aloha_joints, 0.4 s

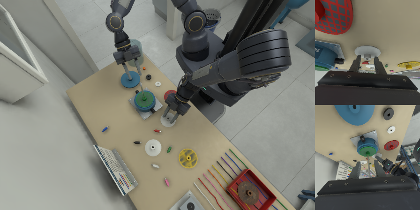R joints 33 24 32 105 8 48 -87, 465 -159 161, 14 61 -78, -97 23 1, 40. L joints -21 47 8 128 -117 49 142, 445 75 26, 63 11 -77, -17 99 0, 40. Torso joints 516. Base. Camera 619 238 746, -22 -33 -92, -79 62 -3
[-0.373, 0.821, 0.138, 2.233, -2.041, 0.862, 2.484, 0.36, 0.579, 0.413, 0.562, 1.826, 0.143, 0.839, -1.517, 0.37, 0.516, 0.000, 0.000, 0.000]

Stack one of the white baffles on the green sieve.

[-0.372, 0.821, 0.138, 2.234, -2.044, 0.861, 2.485, 0.00, 0.592, 0.264, 0.441, 1.849, 0.045, 0.914, -1.320, 0.26, 0.516, 0.000, 0.000, 0.000]
